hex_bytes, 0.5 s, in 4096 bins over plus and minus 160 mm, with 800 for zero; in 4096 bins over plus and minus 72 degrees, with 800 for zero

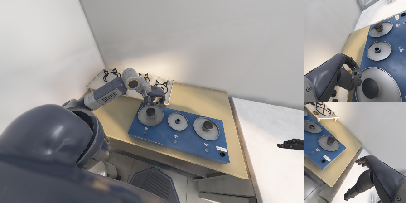R 466 386 55, 0 100 0, 14 0 99, 96, tips 15 -12 123, 21 106 124, 4 106 125, -13 107 122, -28 104 102. L 29 464 373, 3 100 1, -91 3 -41, 30, tips 15 -23 124, 24 -68 125, 6 -69 126, -10 -42 56, -22 -41 51. Base. Head 28 50. Camera 610, 0 77 64, 100 0 0

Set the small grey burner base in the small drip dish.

7FB7FF802800800800000800800800800800800800800800800800800800800800C904C984D800800800D70800800800800800800800800800800800800800800800800800800800800
